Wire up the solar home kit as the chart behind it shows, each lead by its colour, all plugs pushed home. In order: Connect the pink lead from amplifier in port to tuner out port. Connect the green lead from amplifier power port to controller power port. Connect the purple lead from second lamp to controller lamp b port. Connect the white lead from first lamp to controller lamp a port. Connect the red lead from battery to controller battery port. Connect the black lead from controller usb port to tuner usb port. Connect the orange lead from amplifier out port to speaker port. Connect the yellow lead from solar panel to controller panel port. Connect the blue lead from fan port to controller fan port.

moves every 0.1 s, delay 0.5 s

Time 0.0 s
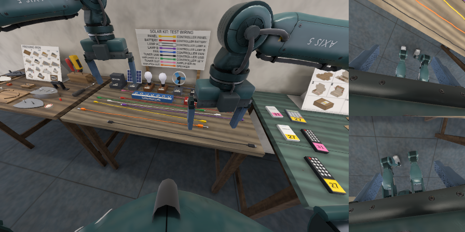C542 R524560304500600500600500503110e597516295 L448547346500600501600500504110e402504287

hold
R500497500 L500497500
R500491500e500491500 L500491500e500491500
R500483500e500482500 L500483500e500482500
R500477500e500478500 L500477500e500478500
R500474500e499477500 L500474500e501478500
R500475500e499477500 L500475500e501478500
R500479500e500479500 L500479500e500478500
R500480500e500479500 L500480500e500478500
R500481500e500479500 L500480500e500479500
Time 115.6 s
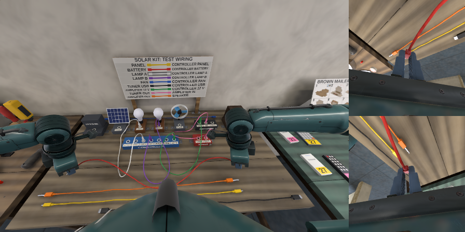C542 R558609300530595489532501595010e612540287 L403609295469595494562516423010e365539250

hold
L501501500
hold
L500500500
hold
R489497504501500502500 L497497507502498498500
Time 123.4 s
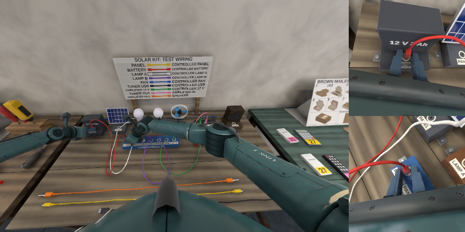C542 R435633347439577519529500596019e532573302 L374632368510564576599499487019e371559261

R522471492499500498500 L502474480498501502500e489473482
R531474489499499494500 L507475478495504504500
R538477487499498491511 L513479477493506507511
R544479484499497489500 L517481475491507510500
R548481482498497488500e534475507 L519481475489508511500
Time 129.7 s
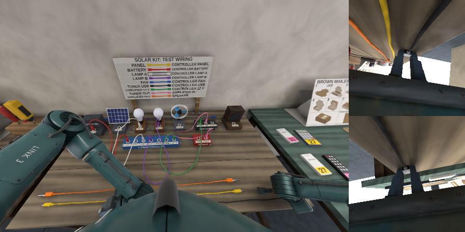C542 R623641281571571503495500600015e629549252 L431641271423564497504500400015e420561302

R469468526499500517500 L519469528501500483500
R469468526499500517500e500496498 L519470528501500482500e474464489
R468468527499500518500e499496506 L519470529501500482500
R468470527499500518500 L519470529501500483500
R466472528499500518500 L520472531501500482500
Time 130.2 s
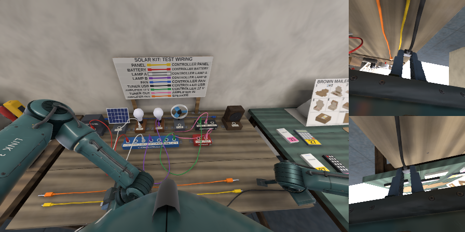C542 R616630285563578503495500600015e631545246 L435630276430572496505500400015e415550303

R465477529499500518500 L520476532501500482500
R463486530499500517500 L522485534502500483500
R460494532499500518500 L524492536502500482500
R459500533499500518500 L525498538501500482500
R459501534499500518500 L526501538501500482500
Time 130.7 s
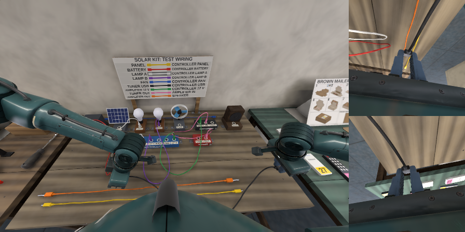C542 R599612300534594502495500600015e631542247 L446613291457590498505500400015e401532297

R458501534499500518500e487500531 L527502539501500482500
R457501534499500518500e485501530 L527502539501500482500
R457501534499500518500e483504530 L527502540502500482500
R458502533499500518500e483508527 L526502539502500482500e505515505
R459502534500500518500e482510525 L527501539501500482500e508515507
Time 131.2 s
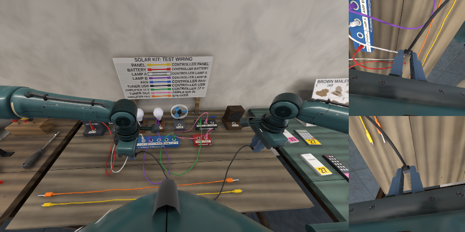C542 R578605316502600500495500600015e627541262 L458606310489599499505500400015e394531292

R459502533500501518500e480512525 L527502538501499482500e510518506
R460504532499501518500e478516524 L525505535501499482500e511523506
R464508528499500518500e479519520 L521510531502500482500e510527504
R475519520499500518500 L515520521502500482500e504530499
R486529512500501516500 L509529510501500484500
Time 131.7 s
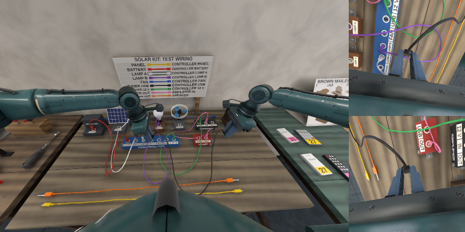C542 R555606335469595498495501600015e618543279 L473606331523597501505500400015e396538294

R494535505500501512500 L504533503501500488500
R498535500500500508500 L501533500500500492500
R500528499500500504500 L500526499500499496500
R500518499 L501517499
R501509499500500500500 L500508499
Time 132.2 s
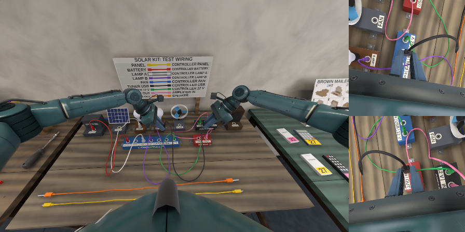C542 R536610351439579496495501600015e607552290 L485611348553585502505500400015e401551296

R501503500
hold
hold
R495505493
R490509488
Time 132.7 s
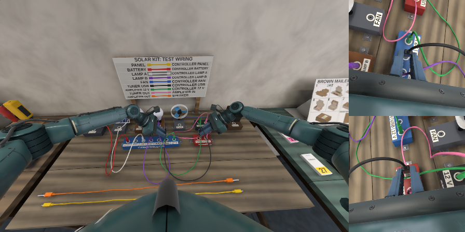C542 R534625352429571497495500600015e604564290 L486625349564577503505500400015e401564293

R493510490e501501499
R498508496
R500504501
R500503502
R499501506
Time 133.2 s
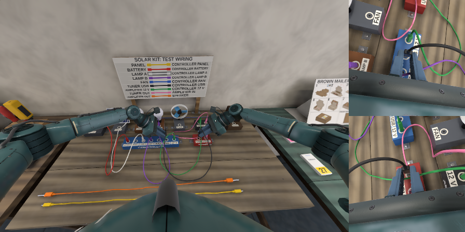C542 R533627351429571497495500600015e604565290 L485626349564577503505500400015e401564293

R499501510
R499501512
R500501512
R499501512
R499501511
